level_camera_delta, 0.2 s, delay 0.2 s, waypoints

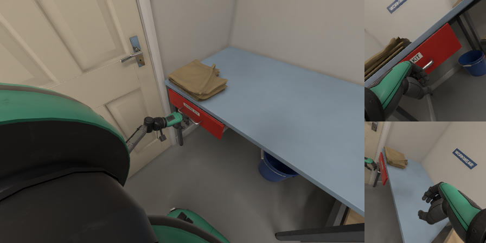R 390 189 74, 1 97 26, 5 -26 96, 30, tips 15 24 124, 21 69 125, 4 69 125, -13 70 122, -28 72 109. L -28 625 508, 46 86 24, -75 51 -42, 13, tips 15 -33 125, 21 -61 125, 4 -61 125, -12 -61 121, -28 -64 109. Base. Head 38 44. Camera 1302, -5 76 65, 100 7 0

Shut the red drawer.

R500500500500500500501t500500500i500500500m500499500r500500500l500501500 L507500506500500501501t500500500i500500500m500499500r500499501l500499500 B500500500 E499500
